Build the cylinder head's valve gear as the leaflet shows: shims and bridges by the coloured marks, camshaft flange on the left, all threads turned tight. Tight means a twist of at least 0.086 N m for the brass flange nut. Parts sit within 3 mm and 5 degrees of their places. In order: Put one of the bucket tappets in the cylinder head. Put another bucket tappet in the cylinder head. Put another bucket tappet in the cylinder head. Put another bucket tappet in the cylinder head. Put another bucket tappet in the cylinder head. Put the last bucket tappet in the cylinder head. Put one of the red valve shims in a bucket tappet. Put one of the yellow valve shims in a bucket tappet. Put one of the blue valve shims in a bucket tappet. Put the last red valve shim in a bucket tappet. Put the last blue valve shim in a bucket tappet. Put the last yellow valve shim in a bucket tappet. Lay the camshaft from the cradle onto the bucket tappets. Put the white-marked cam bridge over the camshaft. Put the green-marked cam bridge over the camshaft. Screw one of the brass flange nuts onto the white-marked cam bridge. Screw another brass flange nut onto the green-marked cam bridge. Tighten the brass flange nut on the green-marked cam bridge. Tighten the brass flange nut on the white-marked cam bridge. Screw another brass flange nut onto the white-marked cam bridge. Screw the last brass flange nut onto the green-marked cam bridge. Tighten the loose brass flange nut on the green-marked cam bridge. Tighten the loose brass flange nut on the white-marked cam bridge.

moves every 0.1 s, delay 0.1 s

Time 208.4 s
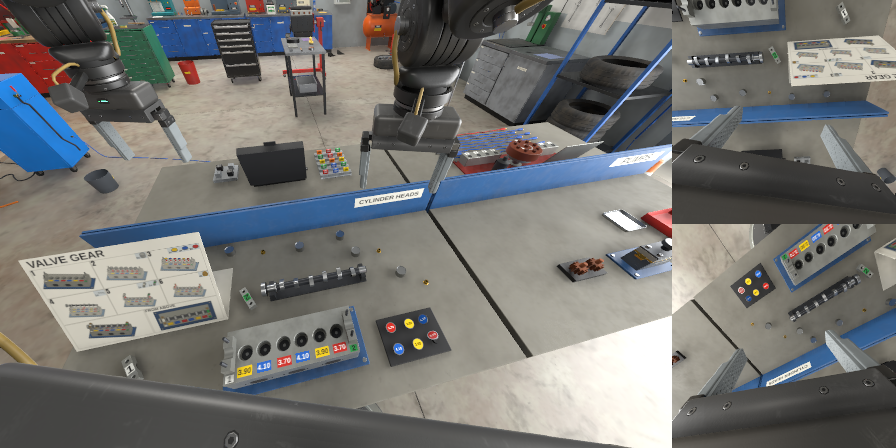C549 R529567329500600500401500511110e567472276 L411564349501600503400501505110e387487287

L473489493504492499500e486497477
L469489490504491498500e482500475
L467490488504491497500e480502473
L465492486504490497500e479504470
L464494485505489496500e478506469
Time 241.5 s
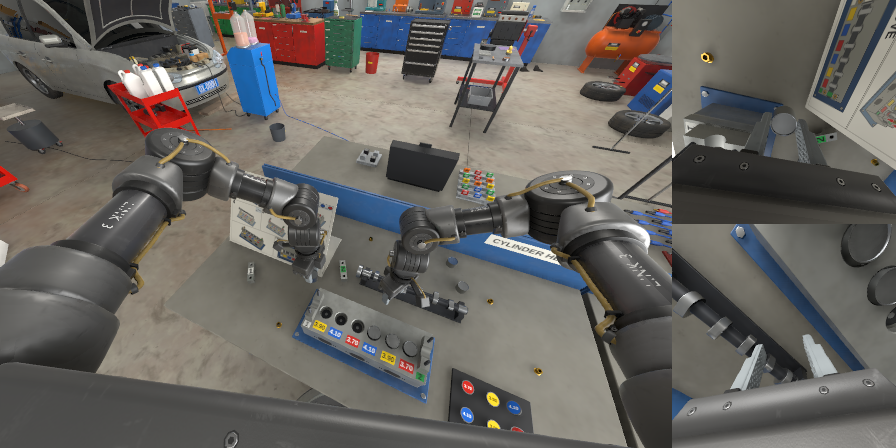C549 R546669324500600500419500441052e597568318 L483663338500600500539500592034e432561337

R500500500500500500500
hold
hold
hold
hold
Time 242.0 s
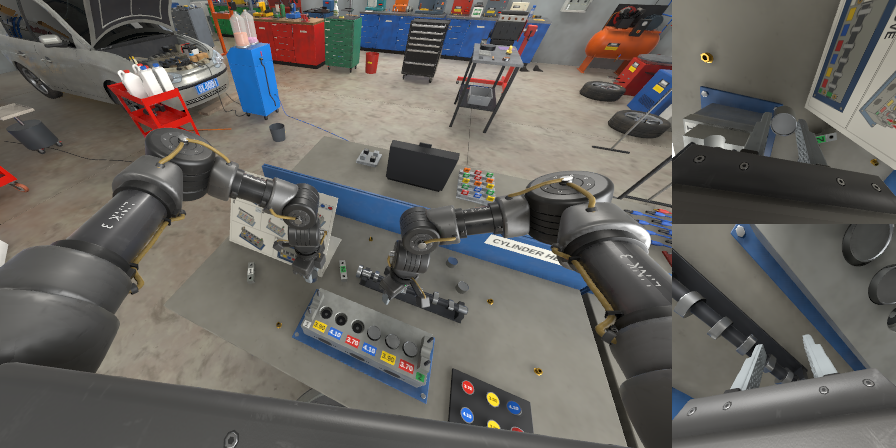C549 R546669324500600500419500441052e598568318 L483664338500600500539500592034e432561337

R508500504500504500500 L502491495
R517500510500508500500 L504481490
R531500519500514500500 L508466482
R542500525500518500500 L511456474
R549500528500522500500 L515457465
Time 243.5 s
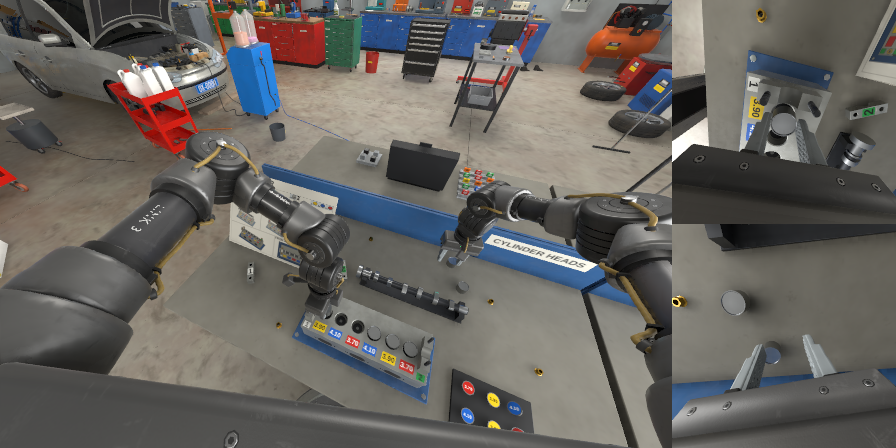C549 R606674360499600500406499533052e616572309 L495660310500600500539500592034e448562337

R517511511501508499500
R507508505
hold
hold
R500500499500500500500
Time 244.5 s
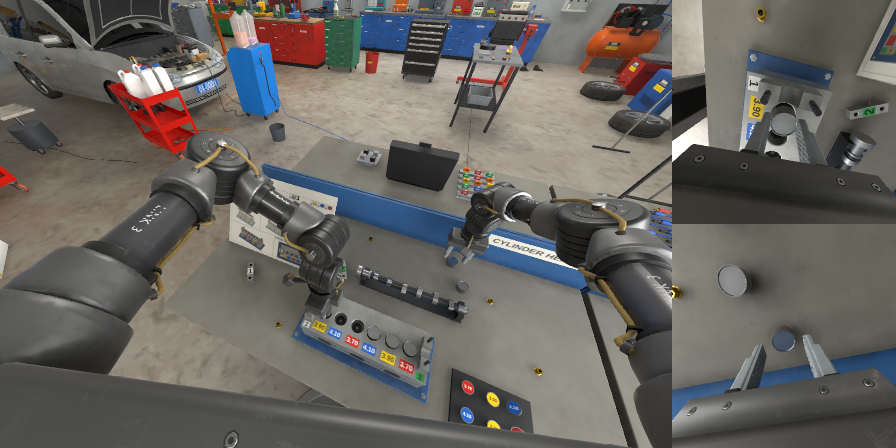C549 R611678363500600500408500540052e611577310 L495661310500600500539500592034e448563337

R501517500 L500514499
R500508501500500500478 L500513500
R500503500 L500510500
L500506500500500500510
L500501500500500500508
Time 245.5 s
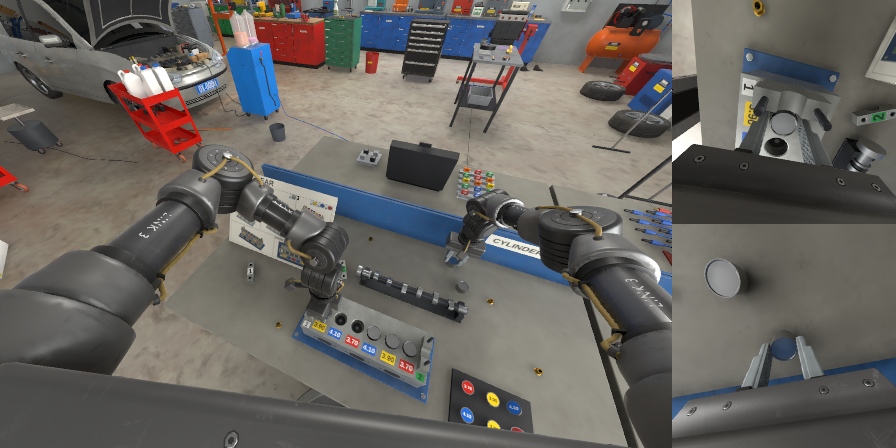C549 R611683363500600500408500540034e608581311 L495667310500600500539500592042e448568336

R498489499500499500500 L500490499
R495479497500498500500 L499479500500500500540
R482472490500492500500e522471495 L497462501500500500540
R466471480500486500500 L493453504500498500540
R453474474500480500500 L479460512500495500540
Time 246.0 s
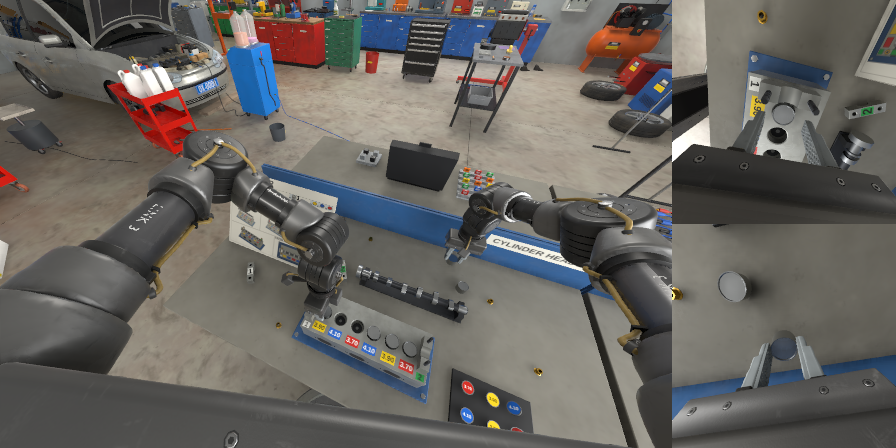C549 R604674359500600500405500530034e615572309 L493654311500600500539500592066e446557337

R449481471500479500500 L463480520500491500530
R446486471499478500500e503493499 L452502528500489500500e446494499
R445487473499477500500e494489505 L448516531500488500500
R446488472499477500500e487488510 L448523532500487500500
R447488471499477500500 L449524530500487500500
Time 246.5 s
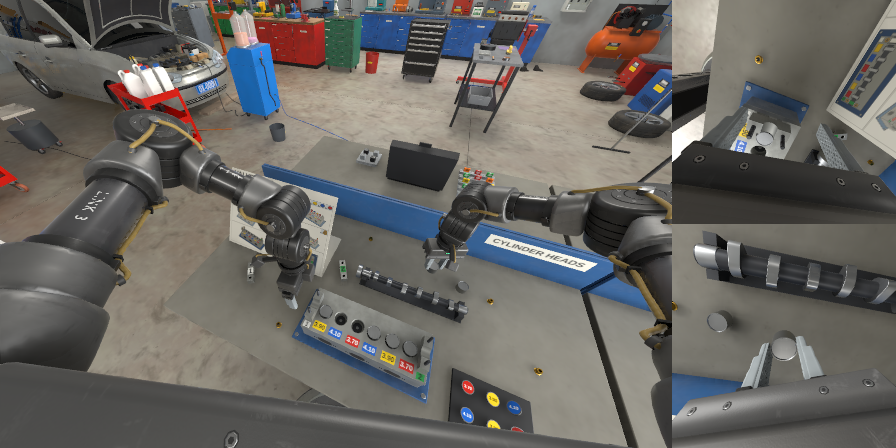C549 R578666345500600501400500492034e616565310 L472654324500600500521500598096e420554336

R447490469499478501500 L449525529500488501500
R447491471500478501500 L450523529500488500500
R447493471500477500500 L450524529500488500500
R446494471500477500500e463497517 L450524530501487500500e465509484
R446494471499477500500 L449524530501488500500e470508485
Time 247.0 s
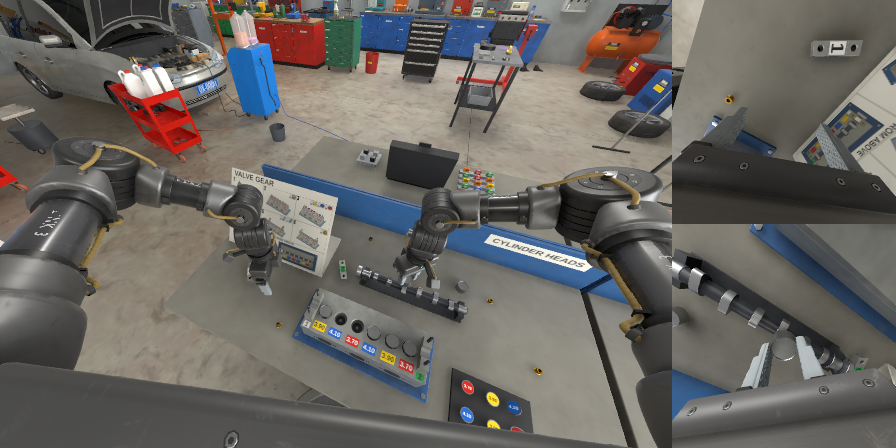C549 R552662331500600501411500454034e603564317 L447666339500600499500501600096e398561329

R446494471499477500500 L450523530501488500500
R447494470500477500500 L454522527500489500500
R447494470500478500500 L460521524500490500500
R447495470500478500500 L472518517501493500500
R448495472499478500500e445499506 L485515509501496500500
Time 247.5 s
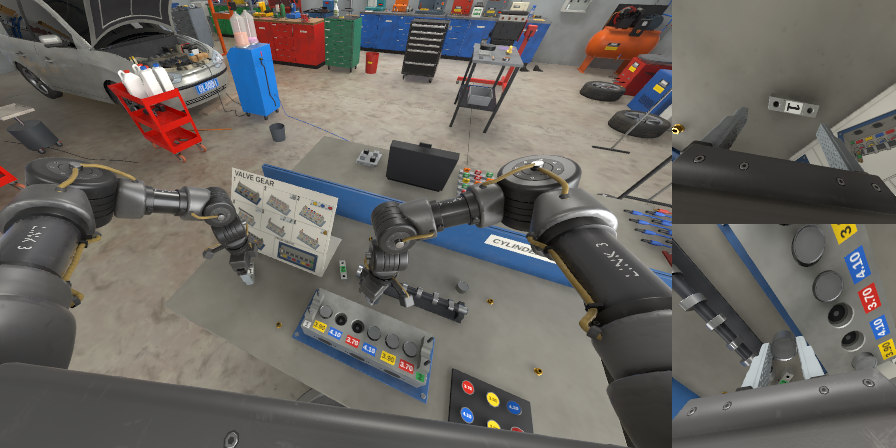C549 R525660316500600500435500424034e579564323 L426677351501600499482501598096e389567323

R450496473500478501500e447497503 L494509503
R456497476500481501500
R468502481500486500500
R481506489500492500500
R492506495
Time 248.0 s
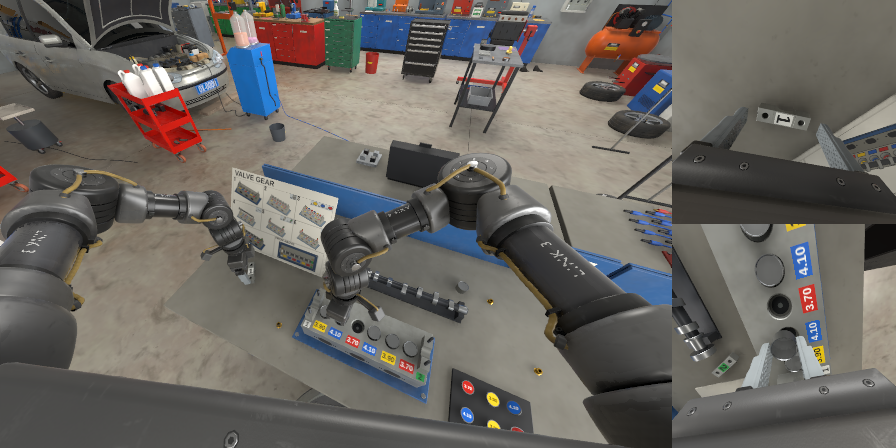C549 R506660306500600500460500408034e558565323 L424679352501600500481500598096e389569323

hold
hold
L500500500
hold
R500501500
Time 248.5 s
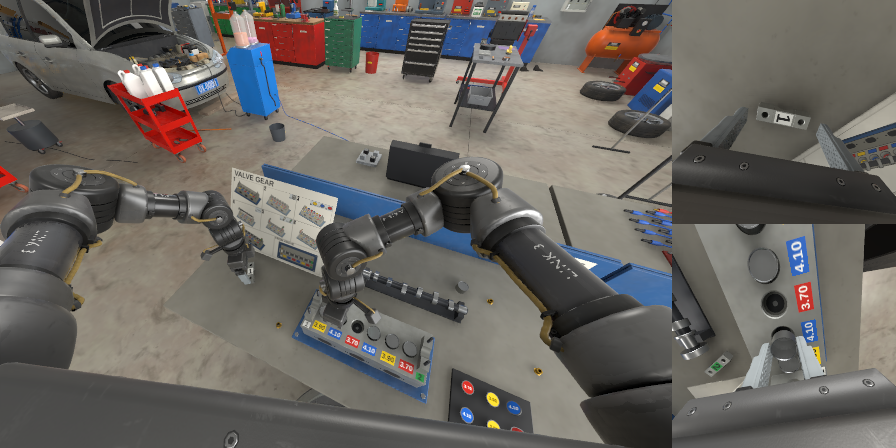C549 R505661305500600500460500408034e557565323 L424679352500600500481500598096e389569323

R501504501
R502507501
R502509500
R501511500
R500511500
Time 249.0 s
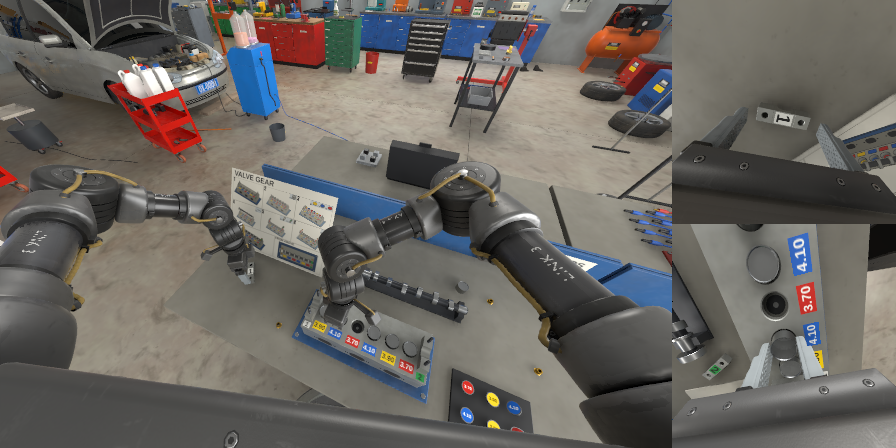C549 R506664306500600500460500408034e557568322 L424679352500600500481500598096e389569323

R500509500
R500506499
R500503500500500500510
R500501500500500500508
hold
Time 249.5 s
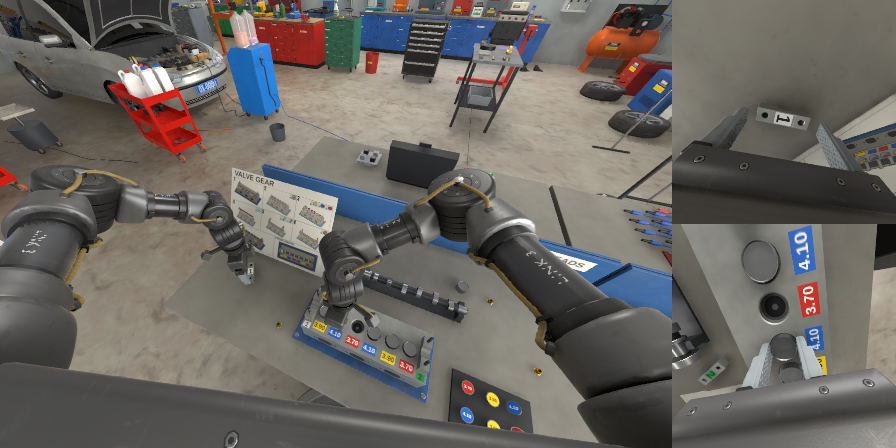C549 R506667306500600500460500408037e557571322 L424679352500600500481500598096e389569323

hold
hold
hold
R501495500
R502484500
R515478505500500500510
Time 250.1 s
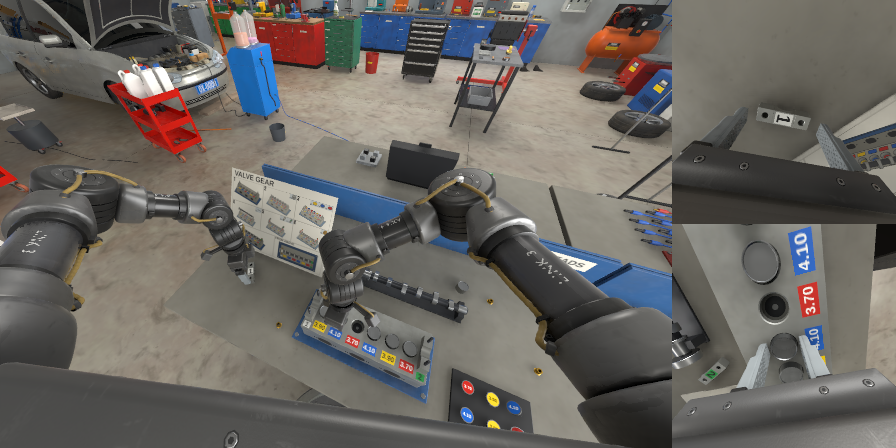C549 R506665306500600500460500408042e558569322 L424679352500600500481500598096e389569323

R536479511
R556488516e555484502
R565498519e566488498
R568506521
R566508520
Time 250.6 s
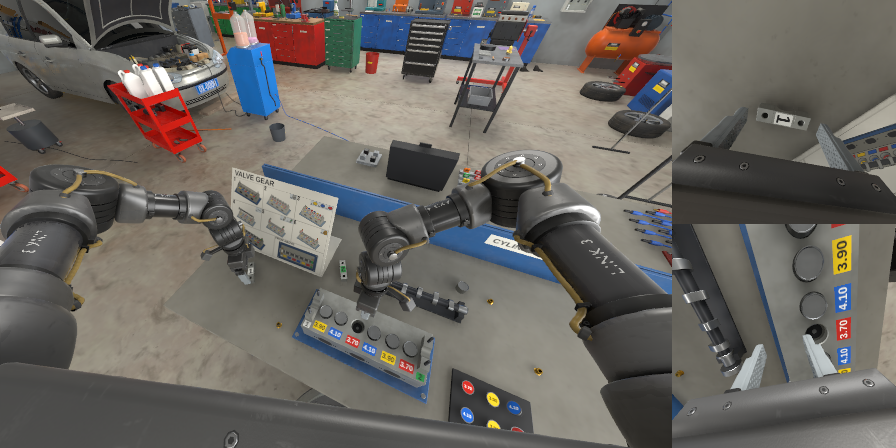C549 R531660314500600500460500408052e584562322 L424679352500600500481500598096e389569323

R566508519
R566508519
R567508520e555494477
R567508520
R567508521
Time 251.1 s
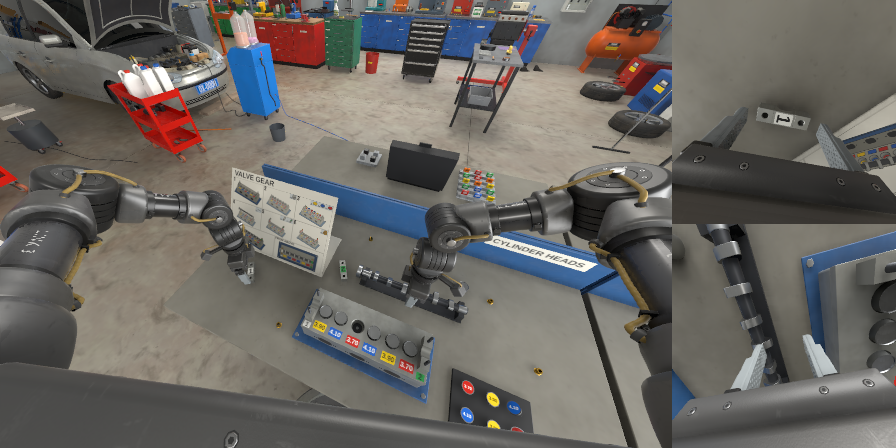C549 R565665324500600500460500408052e614561312 L424679352501600500481500598096e389569323

R566509520
R566509520
R566509520e528499478
R563512519e522505481
R558517518e517513483
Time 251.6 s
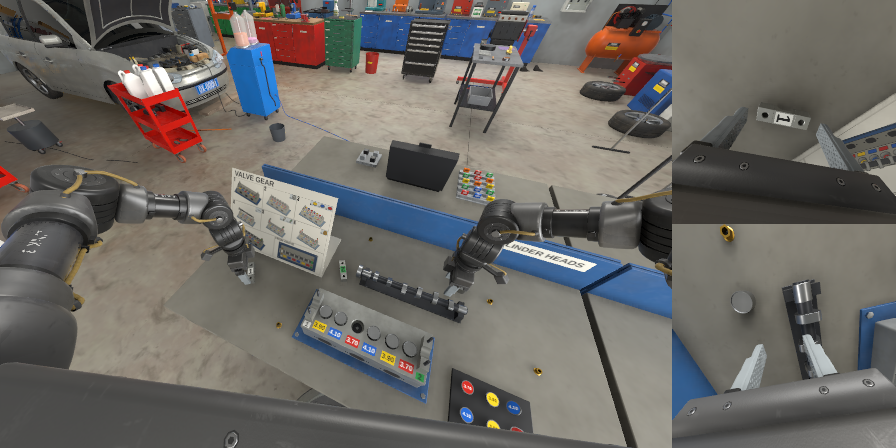C549 R598670334500600500460500408052e631562300 L424680352500600500481500598096e389569323

R544521513 L500500500
R527521508
R512515504
R504507501
R500501500
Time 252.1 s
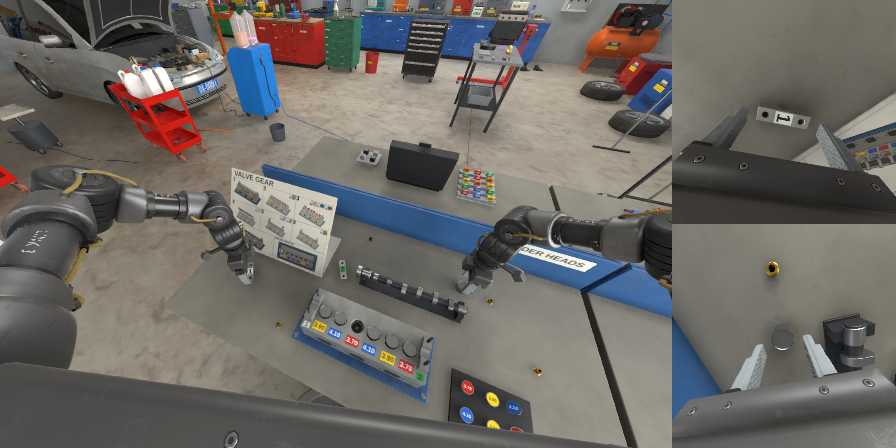C549 R611678338500600500460500408052e633568297 L424679352500600500481500598096e389569323

hold
hold
R500510500
R501518500
R501517500
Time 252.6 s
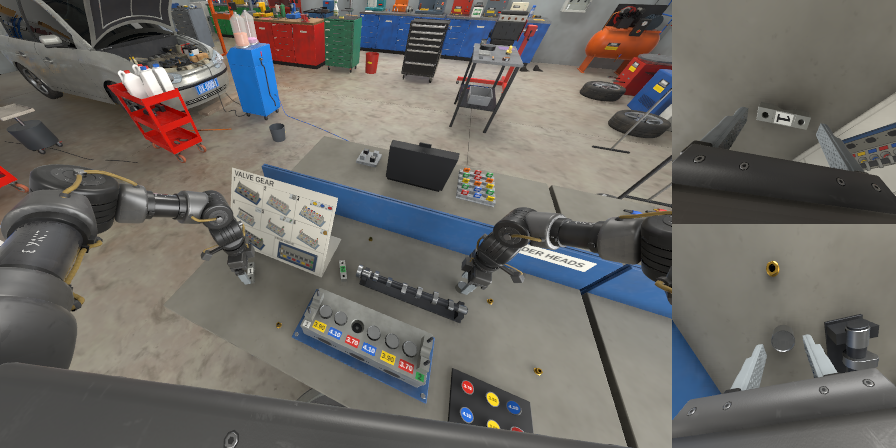C549 R611681338500600500460500408052e632570297 L424679352500600500481500598096e389569323

R501508500500500500478
R500502500
hold
R500500500
hold
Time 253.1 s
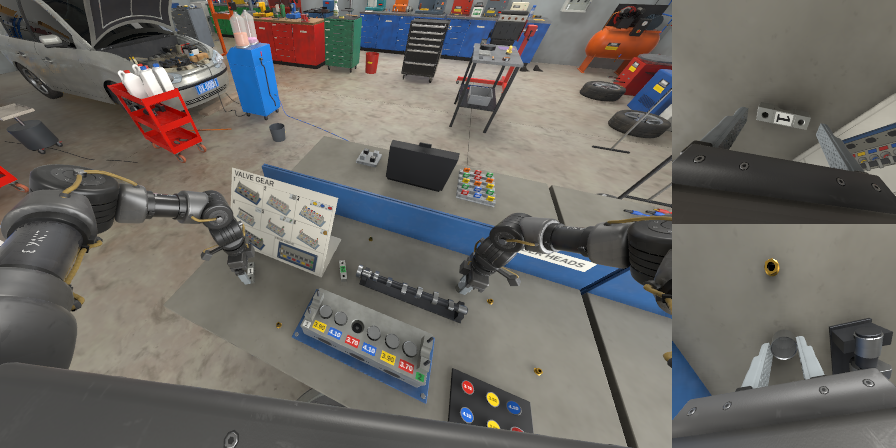C549 R611683338500600500460500408034e631572297 L424679352500600500481500598096e389569323

hold
R500500500500500500495
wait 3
R500498500
R499490500
R496479499
R484467494
R470460487
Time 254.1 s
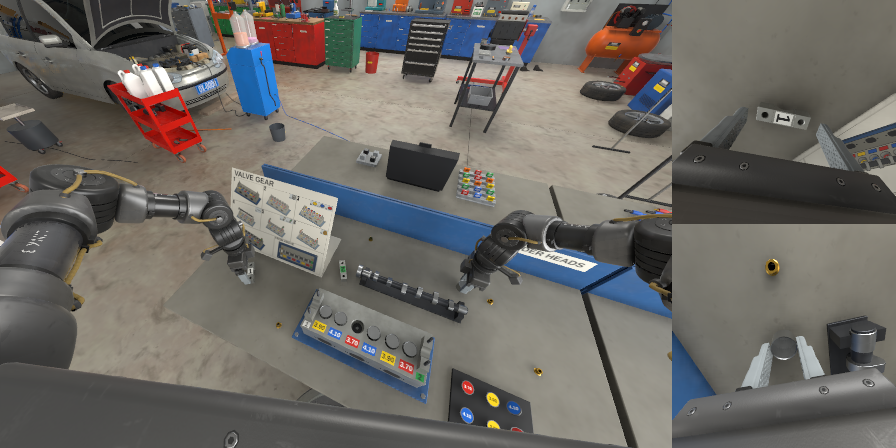C549 R610678337500600500460500408034e633567296 L424679352500600500481500598096e389569322

R455463482e499478504
R446471479e490483512
R440481477
R438488476
R438491475
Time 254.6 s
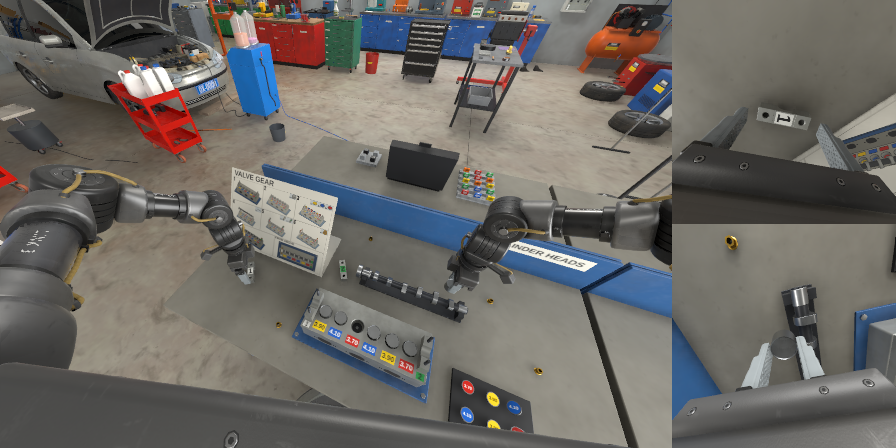C549 R586663328500600500460500408034e628560302 L424679352500600500481500598096e389568323

R438493475
R437493475e457503528
R437493475e450500529
R438493475
R439493476
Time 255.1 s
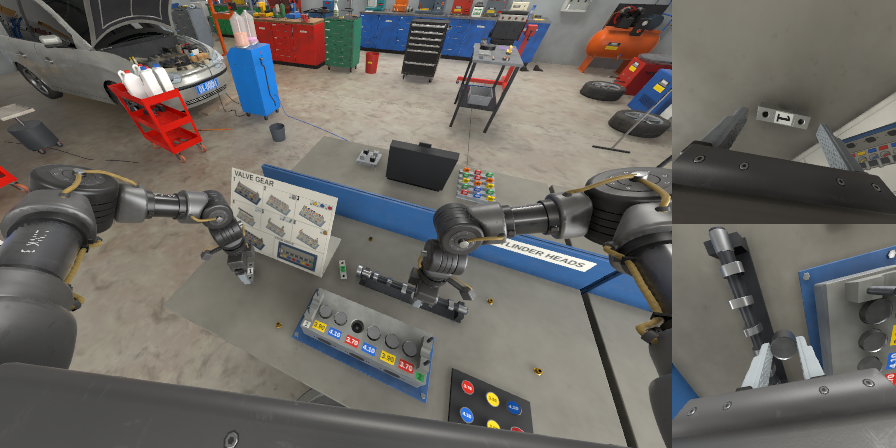C549 R555660316500600500460500408034e605562316 L424679352500600500481500598096e389569323

R438493476
R439494475e431496518
R443497477e429491513
R449499480e437495507
R464505486e459506502
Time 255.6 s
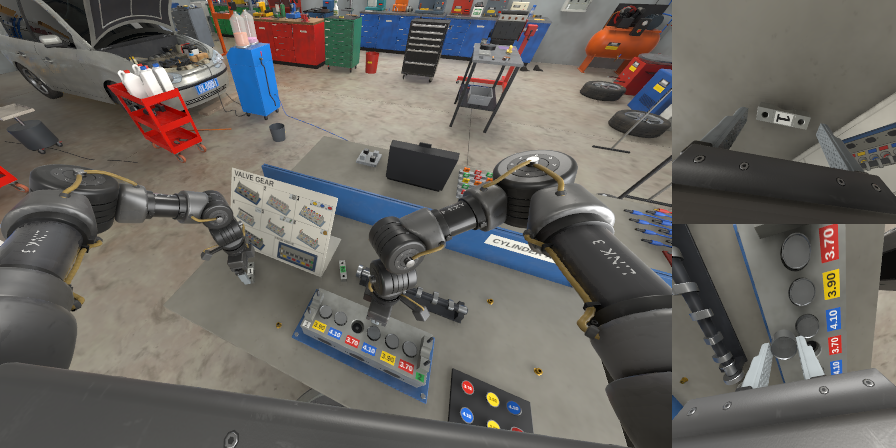C549 R525658304500600500460500408034e572562324 L424679352500600500481500598096e389569323

R481510491e477511499
R494509497
hold
hold
hold
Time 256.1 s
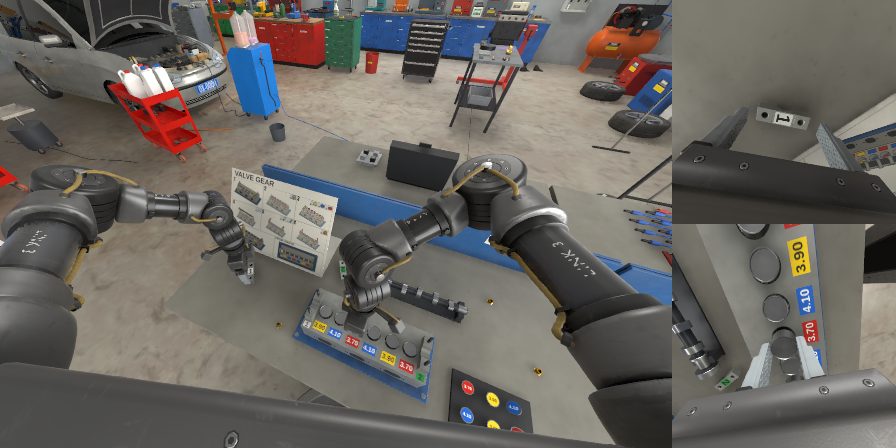C549 R517661301500600500460500408034e566565323 L424679352500600500481500598096e389569323

hold
hold
R500502500
R499505499
R499508499
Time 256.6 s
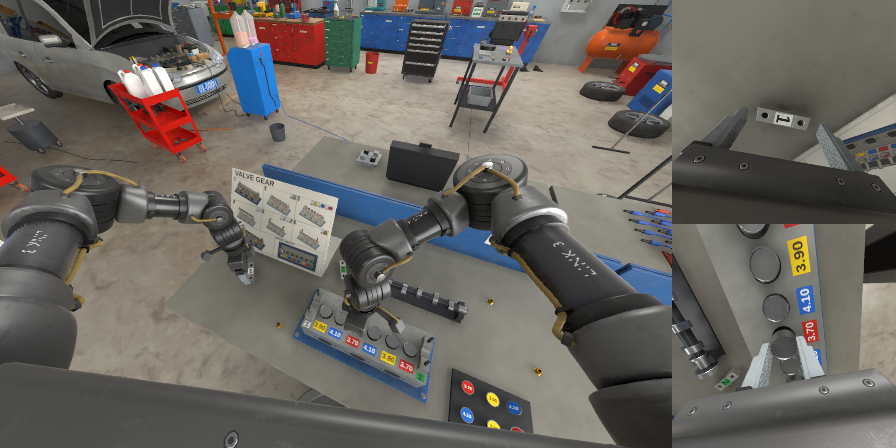C549 R517661301500600500460500408034e566565323 L424679352500600500481500598096e389569323

R499509500
R500510500
R500510499
R499508500
R499505500500500500510
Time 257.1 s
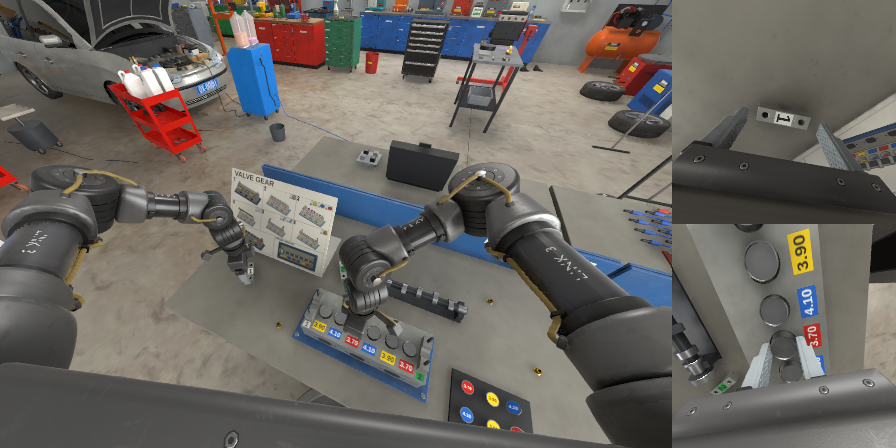C549 R517666301500600500460500408035e566569323 L424679352500600500481500598096e389569323

R499502500500500500507
hold
hold
hold
hold
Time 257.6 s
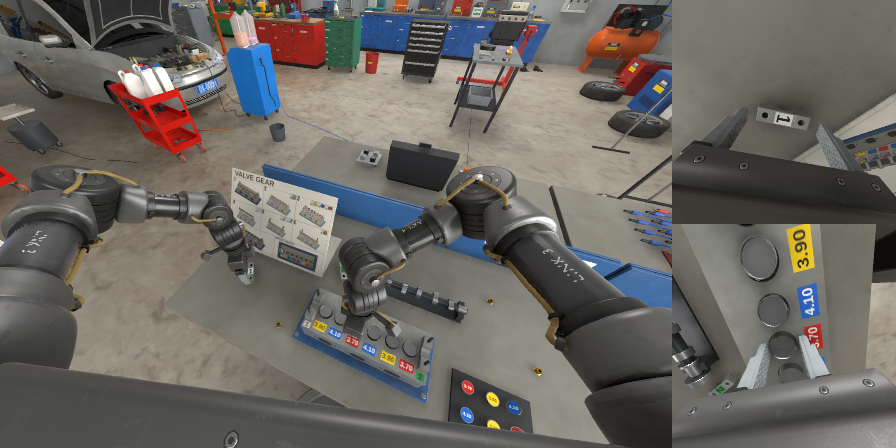C549 R517667301500600500460500408041e566570323 L424679352500600500481500598096e389569323

R501498499500499500500
R502491499500497500500
R504483498500492500500
R509484496500479500500
R515489493500466500500
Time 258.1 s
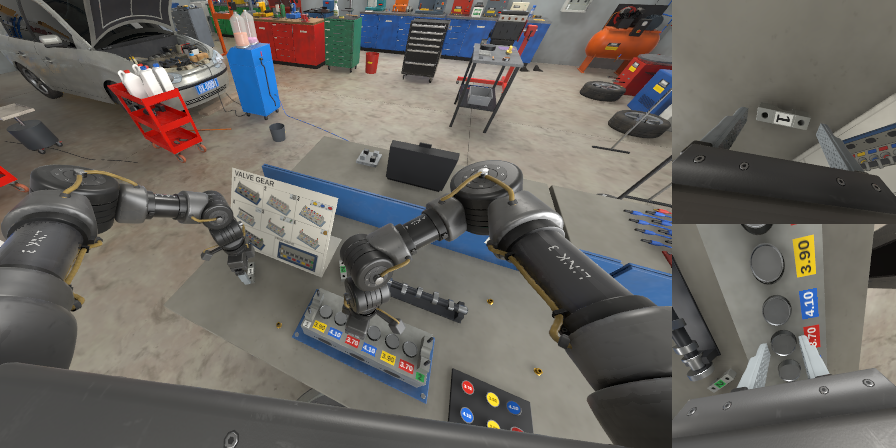C549 R519662300500600500473500404041e567566323 L424679352501600500481500598096e389569323

R519495491500458500500e512491501
R520498491500455500500e512491501
R520499491500454500500
R520500491500453500500
R521500491500453500500
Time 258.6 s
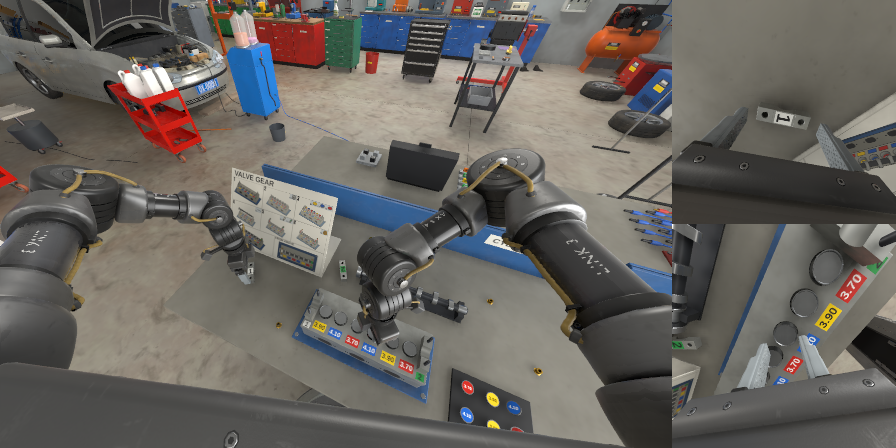C549 R528661296500600500548500412041e574562323 L424679352500600500481500598096e389569323

R520500491500454500500
R520500491500453499500
R520500491500454499500e513497500
R519500492500456500500e515498498
R517499493500461500500
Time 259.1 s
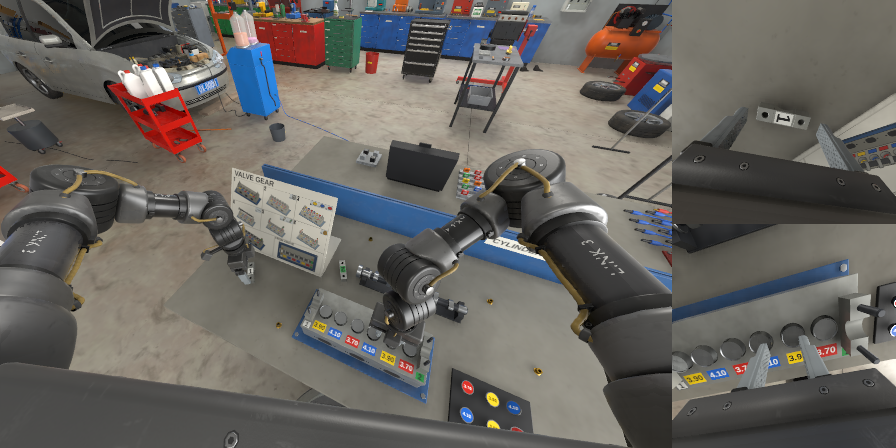C549 R538661291500600500596500473041e581562323 L424679352501600500481500598096e389569323

R513499494500470500500
R509500496500480500500
R504500498500489500500
R501500499
hold
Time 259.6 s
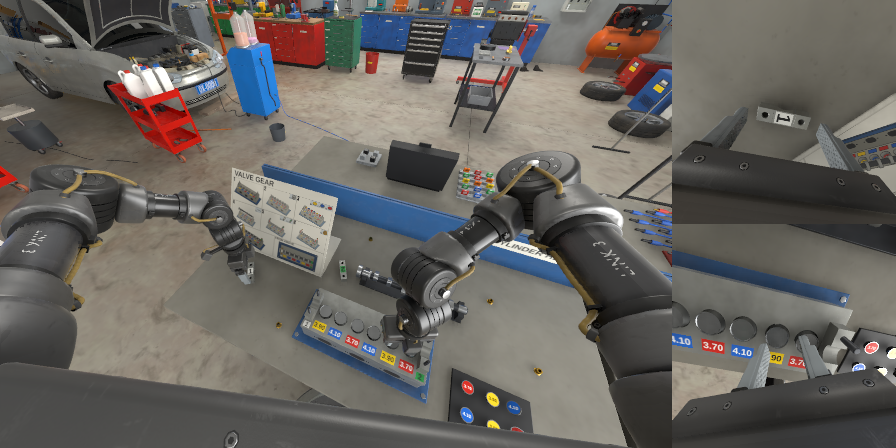C549 R542661290500600500600500505041e585562322 L424679352500600500481500598096e389569323

hold
hold
R500500501
R500500503 L500500502 B498500499
R500500506 L499500505 B495500497
R500500508 L499500507500499500500 B492500495
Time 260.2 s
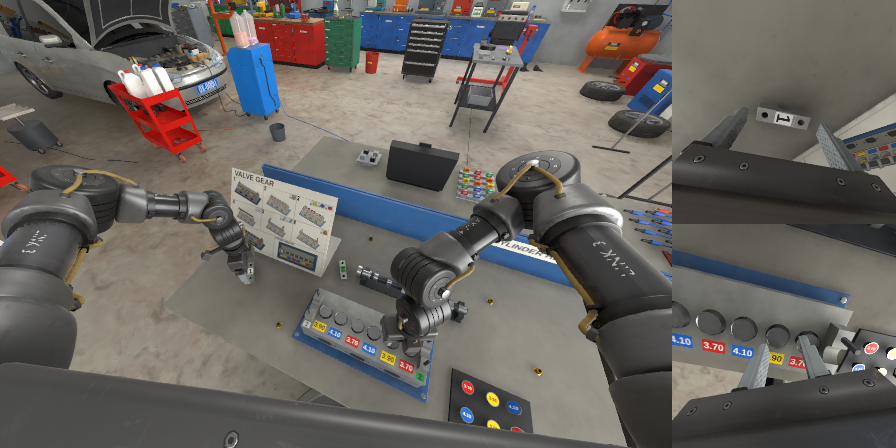C549 R542661290500600500600500505041e586562321 L424679353500600500481500598096e389569322

R500499510 L499499508 B489500494
R500499513500499500500 L499499509 B487500493
R499500515 L497499511500499501500 B486500492
R499500517500499500500 L496499512 B486500491
R498500518500498500500 L495500512500498500500 B485500491
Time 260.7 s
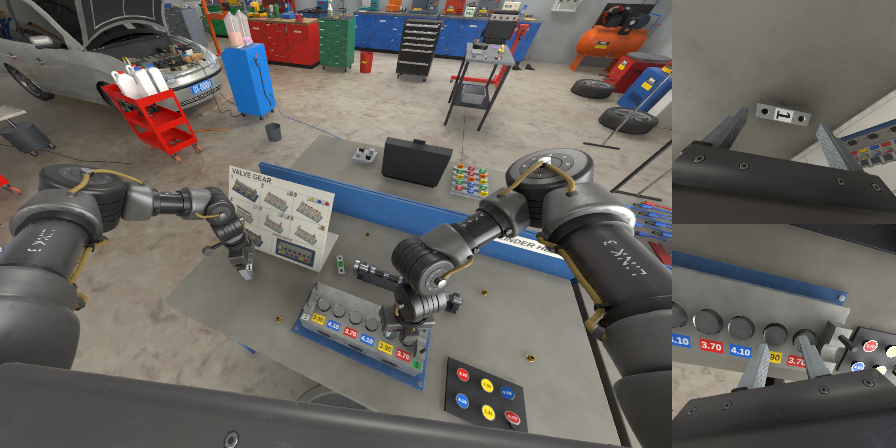C549 R542661297500600500600500506041e589561321 L423679358500600500479500598096e392569324

R498500518 L494500512 B485500491
R497500517500498500500 L493500510500498500500 B485500492
R496499516 L493500509 B486500492
R496500515500499500500e497494501 L493500507500498500500 B488500493
R497500513500499500500 L494500506 B490500494
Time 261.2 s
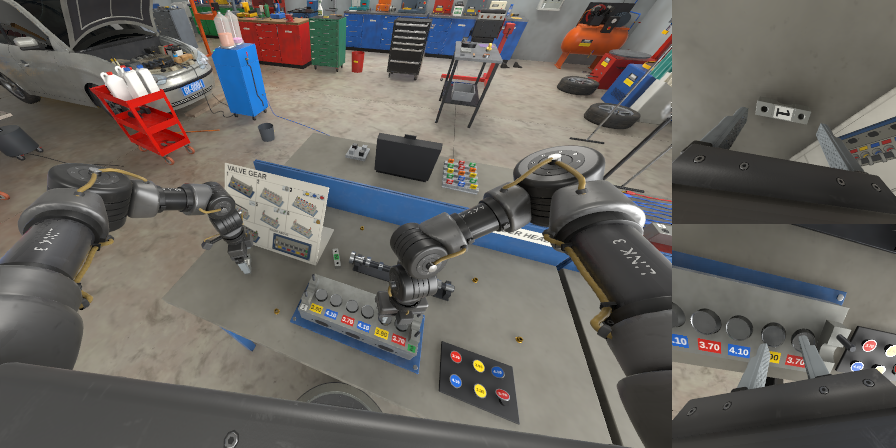C549 R540661306500600500600500509041e590559321 L420679364500600500476500597096e394570325

R497500511500498500500 L494500505500499500500 B492500495
R497500508 L494500503500499500500 B494500497
R497500504 L495500500
R497500502500499500500 L496500498500499500500
L497501499
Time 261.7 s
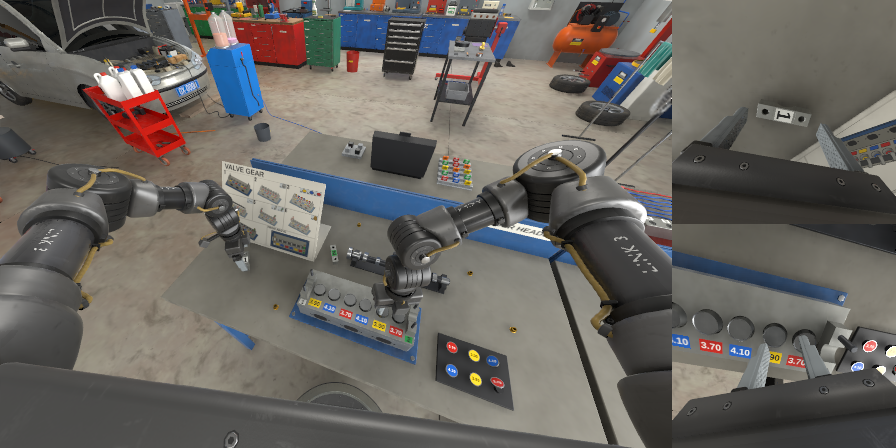C549 R539660310500600500599500511041e588558322 L417679365500600500475500597096e392570325

R498500501 L498501499500499500500
L499500499
hold
hold
hold
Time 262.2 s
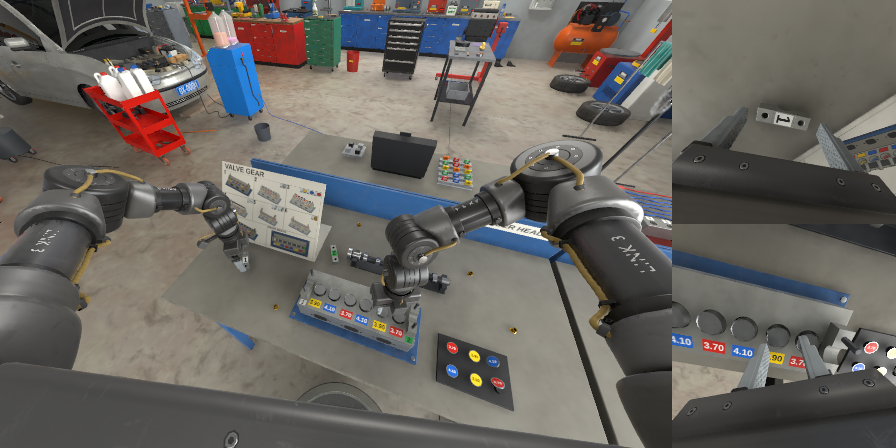C549 R538660310500600500599500511041e588558322 L416679364500600500473500596096e392570324

hold
R506493498
R514484496
R526473492
R537469488
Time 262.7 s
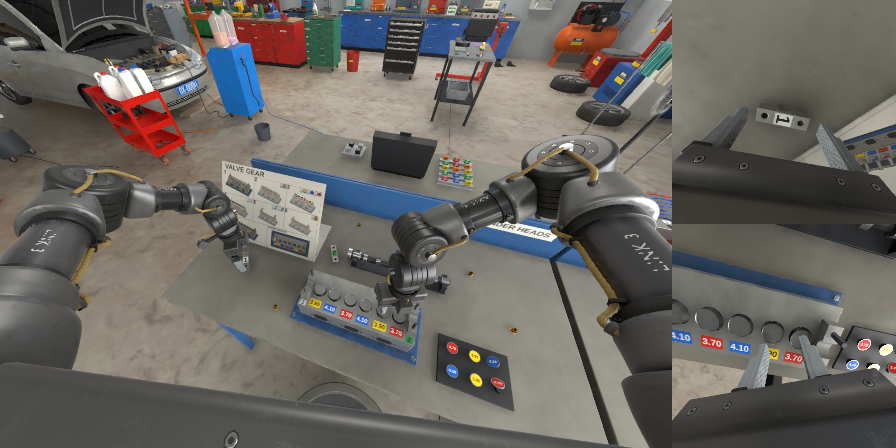C549 R543655308500600500599500511041e593553320 L416679364500600500474500596096e392570324

R548477483
R555492479
R556509476e555507473
R554519475e556518468 Le500499500
R551525473e558532460
